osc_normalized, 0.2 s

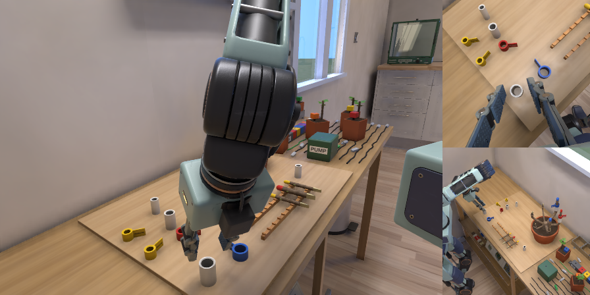R 295 290 88, 49 -3 -87, -4 -100 1, 45. Camera -50 416 376, 86 -38 -33, -42 -91 -4

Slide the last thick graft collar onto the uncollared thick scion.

[-0.014, 0.009, -0.011, 0.006, -0.002, 0.017, 0.34]
